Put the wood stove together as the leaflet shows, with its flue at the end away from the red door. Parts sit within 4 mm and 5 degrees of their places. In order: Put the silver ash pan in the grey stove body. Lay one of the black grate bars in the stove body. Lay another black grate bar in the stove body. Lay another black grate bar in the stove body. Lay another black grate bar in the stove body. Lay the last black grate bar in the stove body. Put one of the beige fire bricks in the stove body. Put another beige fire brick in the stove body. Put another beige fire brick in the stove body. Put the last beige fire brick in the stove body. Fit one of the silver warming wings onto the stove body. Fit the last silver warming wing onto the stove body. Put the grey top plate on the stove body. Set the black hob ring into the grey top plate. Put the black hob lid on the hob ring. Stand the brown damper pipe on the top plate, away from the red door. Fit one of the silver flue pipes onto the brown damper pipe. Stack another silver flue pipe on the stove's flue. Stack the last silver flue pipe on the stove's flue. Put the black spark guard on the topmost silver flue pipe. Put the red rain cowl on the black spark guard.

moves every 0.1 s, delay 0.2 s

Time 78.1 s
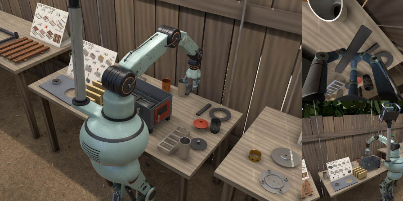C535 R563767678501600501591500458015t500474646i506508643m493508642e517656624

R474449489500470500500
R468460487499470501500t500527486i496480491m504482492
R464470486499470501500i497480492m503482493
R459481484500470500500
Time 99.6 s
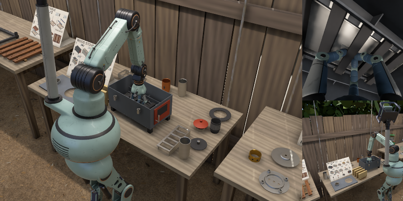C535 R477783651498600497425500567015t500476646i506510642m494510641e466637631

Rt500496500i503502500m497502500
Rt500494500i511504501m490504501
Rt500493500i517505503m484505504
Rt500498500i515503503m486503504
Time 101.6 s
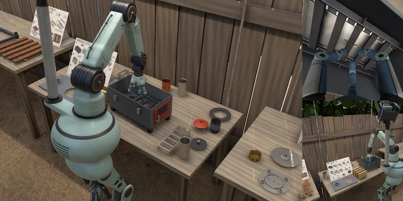C535 R476765652497600498430500572030t500476645i519511645m481511644e461621623

R455466522500527500500i506504503m493504503
R449477525500528500500
R445486527501527500500
R443494528501526500500
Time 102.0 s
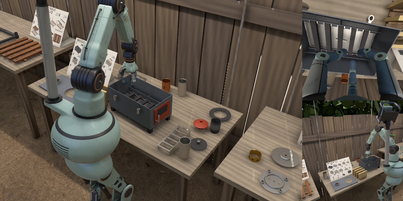C535 R462746658498600499459500591033t500475646i521512646m480512646e448608616

R443500528500526500500
R443505528500527500500
R445510527501527500500
R445517527500528501500
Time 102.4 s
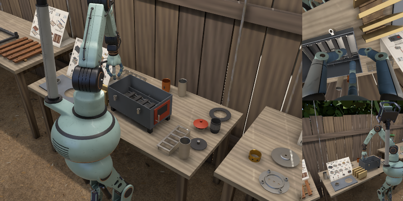C535 R437742670499600500498500600035t500474646i522513647m478513647e434608619

R452527524500527501500
R461538520501525500500
R473541513501520500500
R486536507501514501500
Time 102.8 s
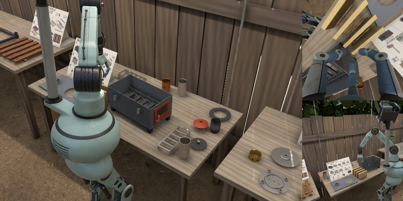C535 R414749681500600499538501592035t500474646i522513647m478513647e422617629

R496523502500507501500
R500510500
hold
R501500500501500500500
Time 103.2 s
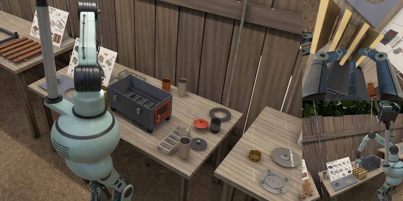C535 R406764685500600499557500582035t500474646i522513647m478513647e417628637

hold
R500500500
R500506500
R502516500
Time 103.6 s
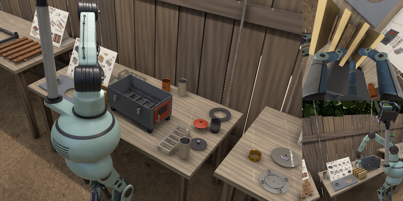C535 R406764685500600500558500582035t500474646i522513647m478513647e417629637

R503523501
R502525500
R500519500
R500510500
